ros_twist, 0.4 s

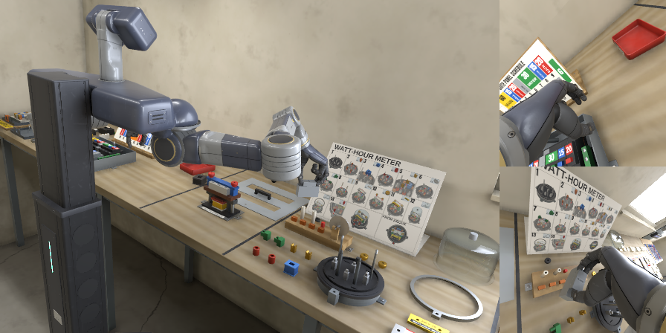R 496 -412 202, 0 0 -100, 75 -66 0, 39, tips 15 14 124, 24 68 125, 6 67 125, -10 43 56, -22 42 51. L 467 505 103, 0 0 -100, -100 -1 0, 48, tips 15 -15 124, 24 -78 125, 6 -78 125, -10 -40 65, -22 -39 59. Base. Camera -559 -935 658, 75 56 -34, 62 -78 9

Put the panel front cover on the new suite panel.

right_twist: {linear: {x: -0.041, y: 0.230, z: 0.000}, angular: {x: -0.01, y: 0.01, z: 0.18}}
right_gripper: {position: 0.024}
right_thumb: {thumb_x: 0.000, thumb_y: 0.000, thumb_z: 0.000}
right_index: {index_x: 0.000, index_y: 0.000, index_z: 0.000}
right_middle: {middle_x: 0.000, middle_y: 0.000, middle_z: 0.000}
right_ring: {ring_x: 0.000, ring_y: 0.000, ring_z: 0.000}
right_little: {little_x: 0.000, little_y: 0.000, little_z: 0.000}
left_twist: {linear: {x: 0.083, y: -0.320, z: -0.001}, angular: {x: 0.01, y: 0.00, z: -0.03}}
left_gripper: {position: 0.048}
left_thumb: {thumb_x: 0.000, thumb_y: 0.000, thumb_z: 0.000}
left_index: {index_x: 0.000, index_y: 0.000, index_z: 0.000}
left_middle: {middle_x: 0.000, middle_y: 0.000, middle_z: 0.000}
left_ring: {ring_x: 0.000, ring_y: 0.000, ring_z: 0.000}
left_little: {little_x: 0.000, little_y: 0.000, little_z: 0.000}
cmd_vel: {linear: {x: 0.000, y: 0.000}, angular: {z: 0.000}}
